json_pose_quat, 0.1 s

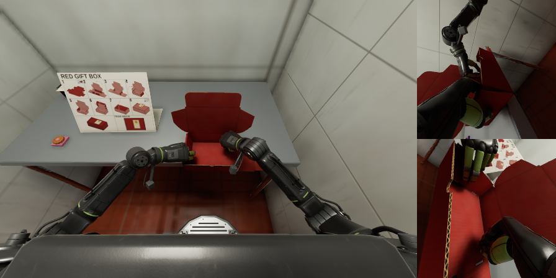R 470 -94 832, 35 -13 -93, 61 78 12, 0, tips 15 37 124, 23 48 124, 5 49 125, -10 43 56, -22 42 51. L 420 102 840, 56 -17 -81, 2 98 -19, 14, tips 14 -34 123, 24 -64 125, 7 -63 126, -10 -43 56, -22 -42 51. Base. Head 0 54. Camera 95 0 1407, 59 0 -81, 0 -100 0
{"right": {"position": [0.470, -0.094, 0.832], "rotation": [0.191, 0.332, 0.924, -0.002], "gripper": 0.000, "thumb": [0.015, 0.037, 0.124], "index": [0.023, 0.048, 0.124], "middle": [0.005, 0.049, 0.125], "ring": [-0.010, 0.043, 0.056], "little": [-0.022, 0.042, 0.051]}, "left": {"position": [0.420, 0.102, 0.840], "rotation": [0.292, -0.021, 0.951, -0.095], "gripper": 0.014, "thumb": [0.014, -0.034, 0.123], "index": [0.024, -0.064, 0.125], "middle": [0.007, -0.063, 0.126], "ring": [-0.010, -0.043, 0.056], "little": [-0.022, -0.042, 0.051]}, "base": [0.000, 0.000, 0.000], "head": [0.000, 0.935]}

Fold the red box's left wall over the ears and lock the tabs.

{"right": {"position": [0.471, -0.095, 0.831], "rotation": [0.191, 0.333, 0.924, -0.001], "thumb": [0.017, 0.064, 0.112], "index": [0.019, 0.035, 0.118], "middle": [0.005, 0.037, 0.119]}, "left": {"position": [0.419, 0.102, 0.840], "rotation": [0.291, -0.030, 0.948, -0.124], "gripper": 0.000, "thumb": [0.019, -0.062, 0.111], "index": [0.021, -0.049, 0.120], "middle": [0.005, -0.044, 0.116], "ring": [-0.011, -0.043, 0.056], "little": [-0.021, -0.041, 0.051]}}
